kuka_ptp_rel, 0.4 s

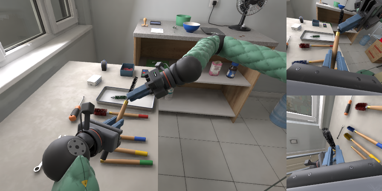R joints 89 52 -84 125 -142 61 -46, 794 -116 249, 83 31 -47, -28 -50 -82, 11. L joints 69 33 -63 91 -54 61 -58, 821 -35 199, -17 -91 -37, -98 19 0, 16. Torso joints 503. Camera 680 309 577, 14 -79 -59, -98 -20 4

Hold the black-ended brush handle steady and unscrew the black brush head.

R: PTP_REL {A1 0.94, A2 1.00, A3 -0.51, A4 0.27, A5 0.82, A6 -0.66, A7 -0.29}
R: GRIP(0.0)
L: PTP_REL {A1 -0.11, A2 -0.04, A3 -0.05, A4 0.00, A5 -0.08, A6 -0.09, A7 -0.07}
L: GRIP(0.2)
SET_torso({t1 1.5})
